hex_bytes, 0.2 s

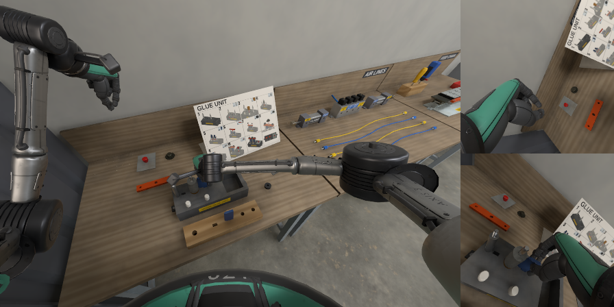R -105 523 363, -5 100 6, -37 -7 92, 3, tips 15 35 124, 24 53 126, 6 54 125, -10 43 56, -22 42 51. L -337 257 428, -26 97 3, -10 0 -99, 0, tips 15 -38 124, 16 -56 125, 7 -43 75, -10 -40 66, -22 -39 60. Base. Head -2 47. Camera 658, 0 74 68, 100 0 0

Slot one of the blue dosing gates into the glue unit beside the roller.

7FE7FD83E800800800FFF800800800800800800800800800800800800800800800800800800800800800FFF800800800800800800800800800800800800800800800800800800800800
